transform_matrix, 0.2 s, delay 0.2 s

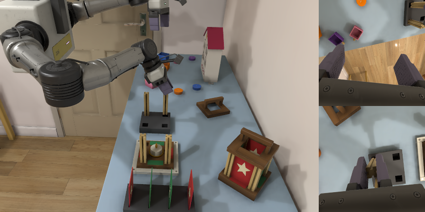R 571 -238 150, 51 0 -86, 0 -100 0, 18. L 529 -1 323, 6 -13 -99, -36 -93 10, 94. Base. Camera 571 -1062 617, -3 83 -55, 100 5 1
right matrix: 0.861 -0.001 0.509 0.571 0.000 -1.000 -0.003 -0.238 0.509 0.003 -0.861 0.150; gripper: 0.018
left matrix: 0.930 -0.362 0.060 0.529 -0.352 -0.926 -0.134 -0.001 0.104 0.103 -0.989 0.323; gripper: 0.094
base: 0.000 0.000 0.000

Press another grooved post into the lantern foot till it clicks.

right matrix: 0.861 -0.001 0.509 0.576 0.001 -1.000 -0.004 -0.293 0.509 0.003 -0.861 0.166; gripper: 0.000
left matrix: 0.930 -0.362 0.060 0.529 -0.352 -0.926 -0.133 -0.001 0.104 0.103 -0.989 0.323
